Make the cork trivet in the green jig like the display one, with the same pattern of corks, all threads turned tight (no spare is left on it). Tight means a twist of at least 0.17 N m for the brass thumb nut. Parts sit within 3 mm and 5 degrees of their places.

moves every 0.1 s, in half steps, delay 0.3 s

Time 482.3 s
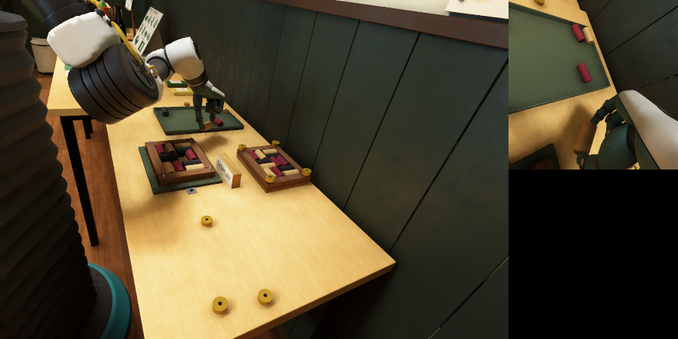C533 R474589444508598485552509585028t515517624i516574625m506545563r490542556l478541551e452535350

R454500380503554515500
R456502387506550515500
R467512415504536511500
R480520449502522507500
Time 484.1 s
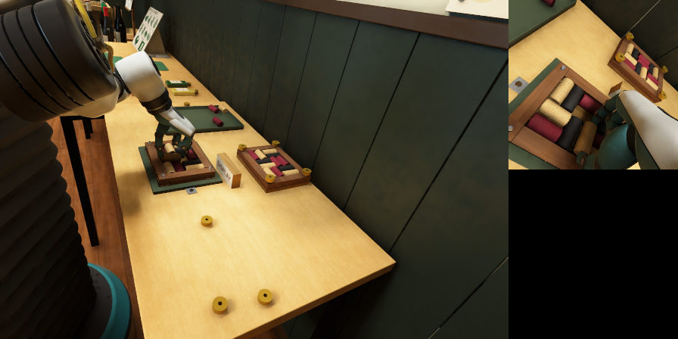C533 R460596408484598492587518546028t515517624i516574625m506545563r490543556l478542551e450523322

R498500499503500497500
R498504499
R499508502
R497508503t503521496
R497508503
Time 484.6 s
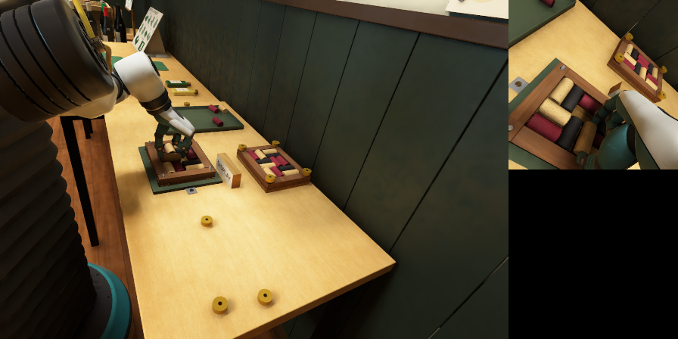C533 R460597407486599493587516546028t515517624i516574625m506545563r490543556l478542551e449523321

hold
hold
hold
Rt501516497i501485497
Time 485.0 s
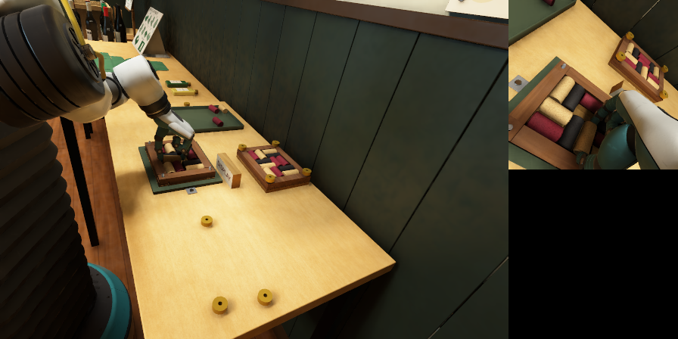C533 R460599407486599493587516546028t516517624i516574625m506545563r490543556l478542551e447525321

Rt500505499i500495499
Rt500499500i500501500
Rt500497500i500503500
Rt500495500i500505500
Rt500493500i501508500m500499505r500498504l501498503
Rt499496500i500506500m500500506r500499503l500499503
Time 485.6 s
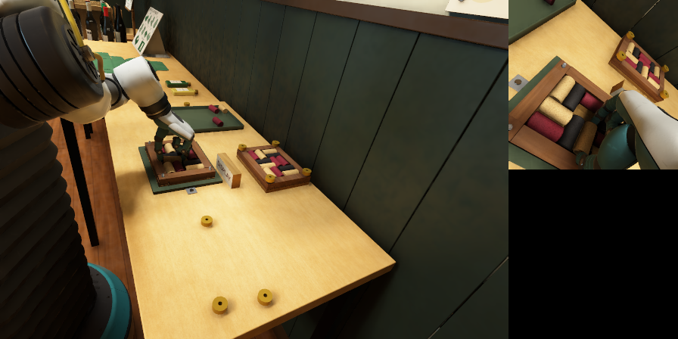C533 R460599407486599493587516546030t516516624i515576625m506545563r490543556l478542551e447525321

Ri500503500m500500506r500498507l500499504
R499494502m500500506r500500504l500499502
R497482503498498499500m500499505r500500504l501498504
R498470509498496499500r500500502
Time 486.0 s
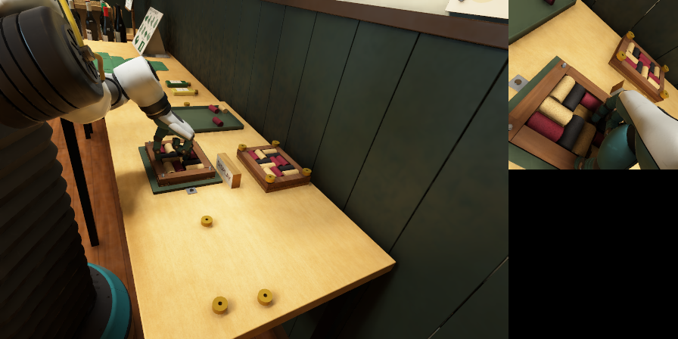C533 R460599407486599493587516546039t516510624i516583625m506544567r490542559l478541553e447525321

R504468527497486497500r500500502l501500504
R510474547497472495500m500500501r500500502l500500502
R515486575495456491500
R519494592495446488500r500499501
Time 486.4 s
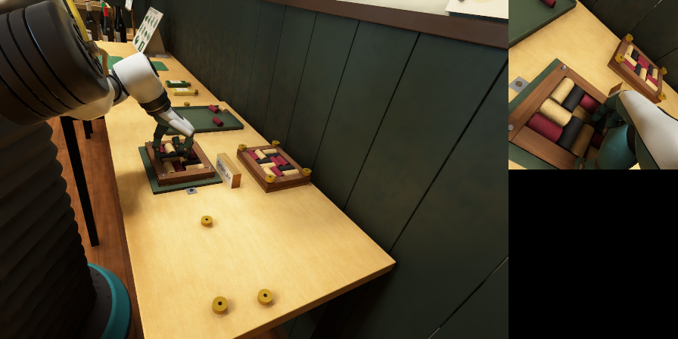C533 R460596408486599492587516547039t515510624i515583625m506544573r490541564l479539557e449523322

R520496603495440488500
R522496602497440487500
R522496602499438486500
R520498598499440486500
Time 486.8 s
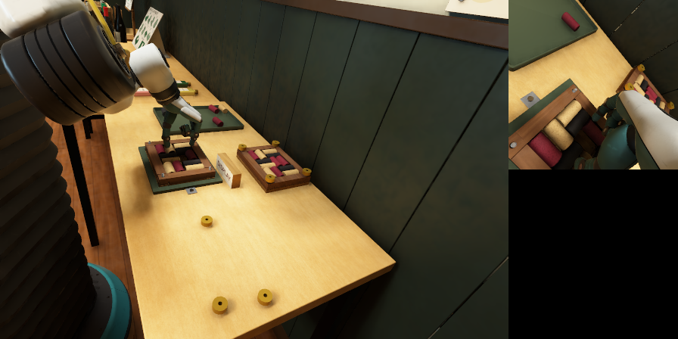C533 R464593423496599486569513571039t515510624i515583625m506544574r490541566l478539559e452529334

R520498595502440486500
R521498593503440487500
R521498590503442487500
R519496586505446488500
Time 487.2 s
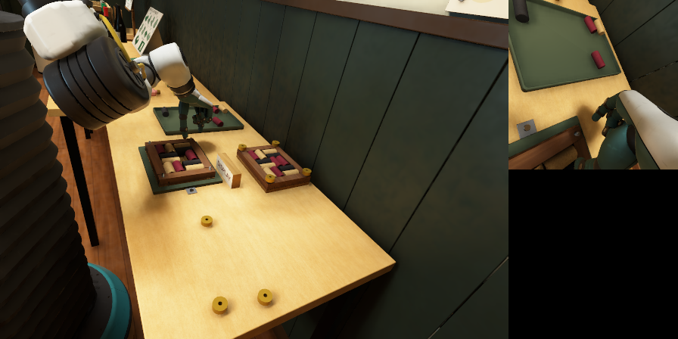C533 R469593442511598486536510593039t515510624i515583625m506544574r490540566l478539559e451536348

R519496584506446490500
R520498579506448490500
R518498575508450491500
R516498571508452491500
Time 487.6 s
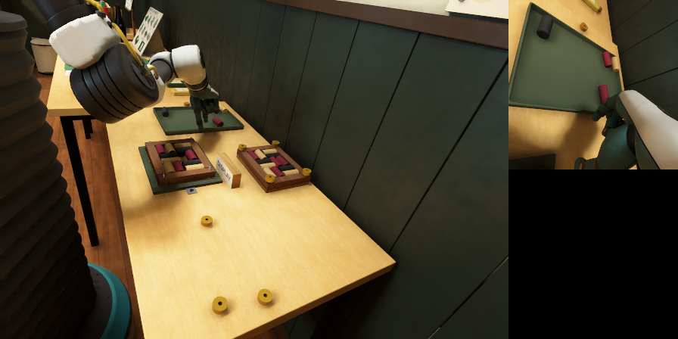C533 R473593458521597493503506600039t515510624i515583625m506544574r490540566l478539559e451538359

R517496567508454491500
R515496563506458492500
R515502554507462495500
R511506546507468495500
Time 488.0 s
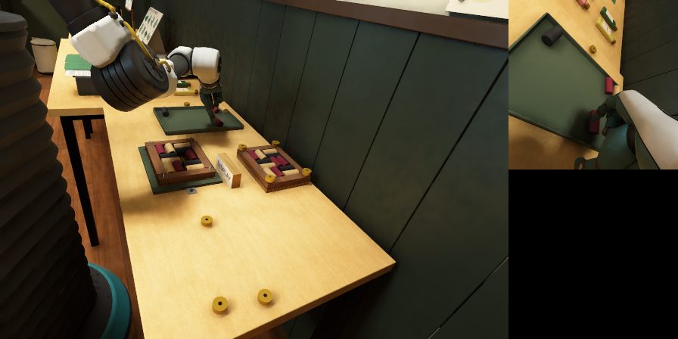C533 R478593476528596508465503594039t515510624i515583625m506544574r490540566l478539559e451538376

R505512528505480497500
R501514511
R498510499
hold
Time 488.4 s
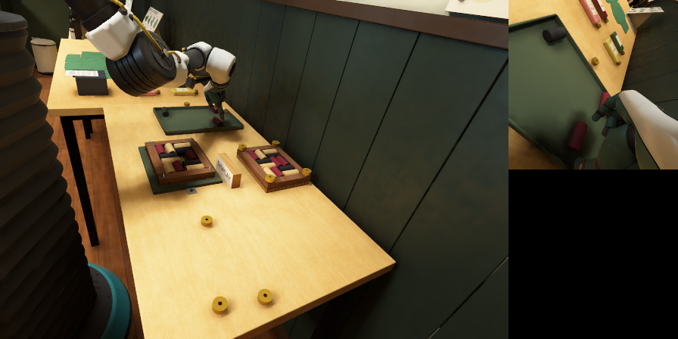C533 R481594487528594519444500583039t515510624i515583625m506544574r490540566l478539559e451535388

hold
hold
hold
hold
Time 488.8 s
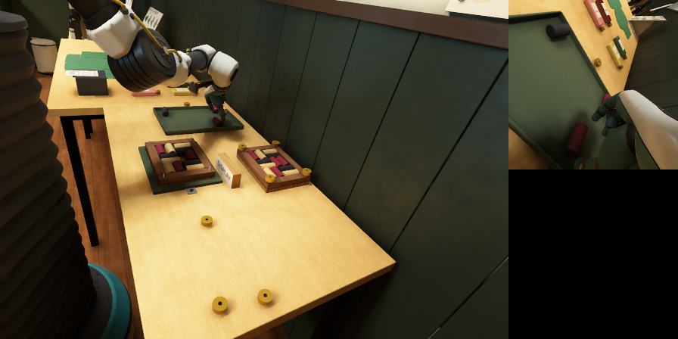C533 R481596487528594520443500582039t515510624i515583625m506544574r490540566l478539559e450536389

hold
R498494496
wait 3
R499516502t500506500i500494500
R497532503t500512500i500488500
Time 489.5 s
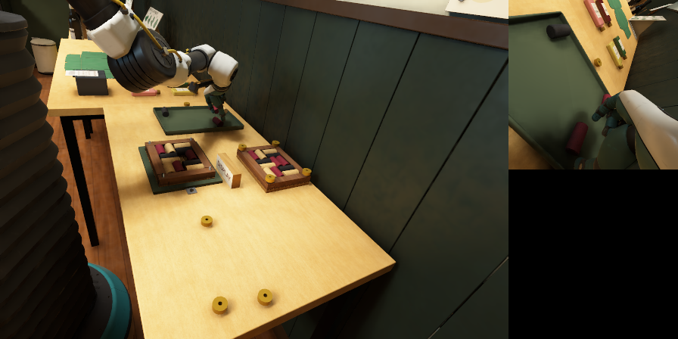C533 R481596487528594520443500582039t515510624i515583625m506544574r490540566l478539559e450536388

R496530502t500501500i500499500
R497514500t500506499i500494499m500500499r500500499l501500499
Rt501513498i501487498m500500497r500500497l501501498
R498496499500502500500t502521496i502479496l501500497
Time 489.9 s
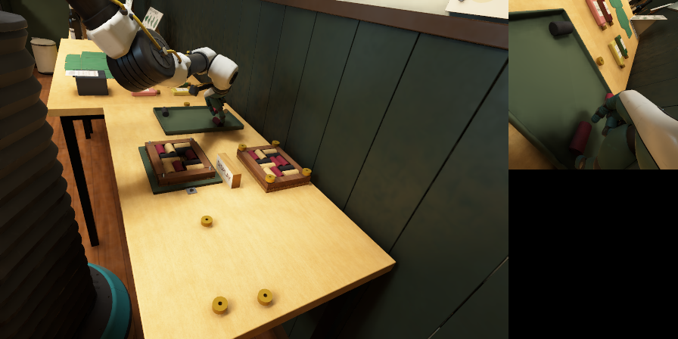C533 R481600488528594520443500582029t515516624i515576626m506544574r490540566l478539559e449536391

Rm500500497r500500497l501500497
Rt501521496i502480496m500500497r500500497l500500498
Rt501521496m500500497r500500497l500500498
R498494499m500500497r500500497l500500498
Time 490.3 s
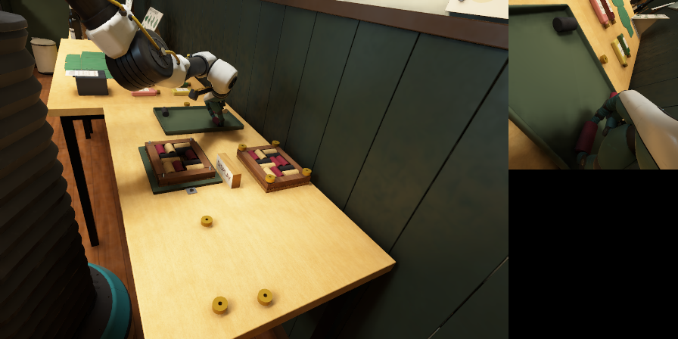C533 R481602488528594519443500582027t515518624i515575625m506544571r490540563l479539557e448536391

R498482499m500500497r500501497l501501498
R497466497
R493448496497500503500m500500497r500501498l500501498
R481438492494502508500
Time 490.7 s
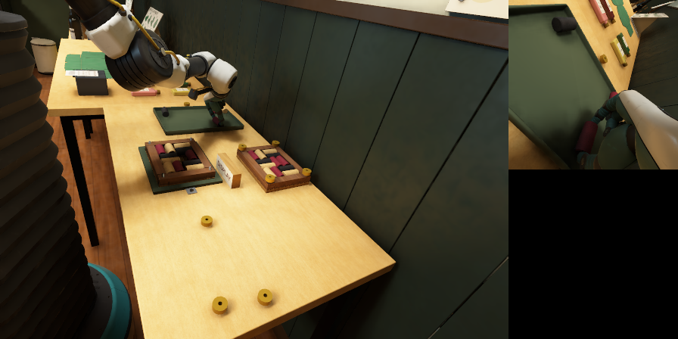C533 R481602488528594519443500582027t515518624i515575625m506544568r490540560l479539555e448536391

R457448482486510520500m500500497r500501498
R436470470480516533500m500501498l500501499
R425488465478518539500
R430494468479516537500r499501499l500501499
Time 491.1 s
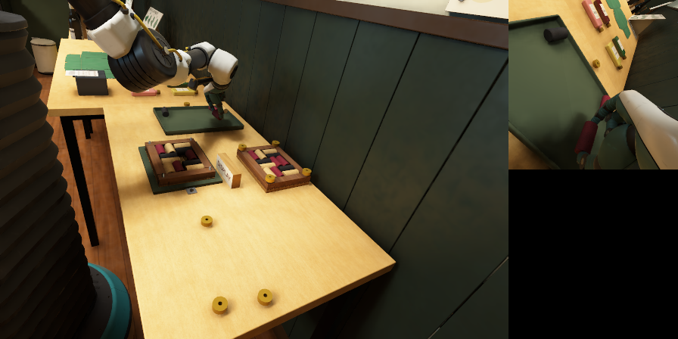C533 R480593487526595518444500583027t515518624i515575625m506544565r490541558l479540552e451535388

R453496479485510524500
hold
hold
hold
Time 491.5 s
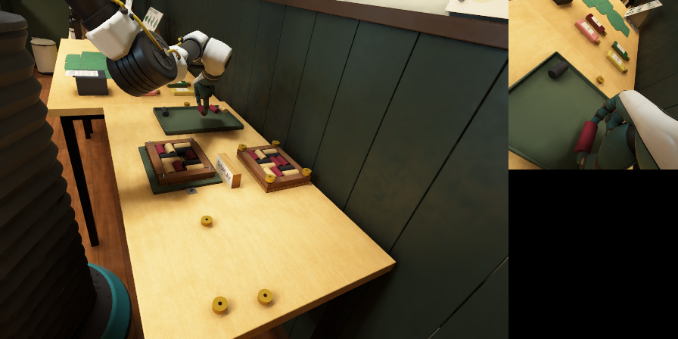C533 R466590480505600502453500588027t515518624i515575625m506545563r490542556l478541551e452536384

hold
hold
B497500500
B488499500
B476498500
